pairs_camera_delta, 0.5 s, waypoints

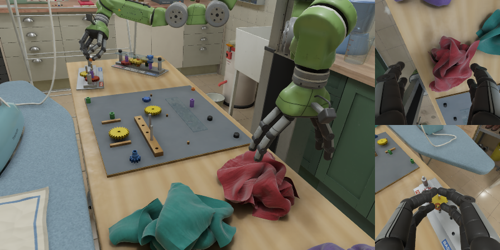R -403 -288 1170, -22 94 -27, -96 -17 21, 0, tips 18 -6 146, 18 7 146, -18 13 147, -18 -13 147. L 216 53 598, -4 87 49, -99 1 -10, 126, tips 18 74 147, 18 -74 147, -18 -74 147, -18 74 147. Base. Camera 454, 4 -87 -49

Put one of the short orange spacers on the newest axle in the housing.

R: position x=-4 y=+3 z=+11 rotation rx=+0.2 ry=+0.1 rz=+0.2 thumb thumb_x=+0 thumb_y=+3 thumb_z=-2 index index_x=+0 index_y=-4 index_z=-1 middle middle_x=+0 middle_y=-5 middle_z=-2 ring ring_x=+0 ring_y=+5 ring_z=-2 | L: position x=+0 y=+0 z=+0 | base forward=+0 left=+0 turn_left=+0.0
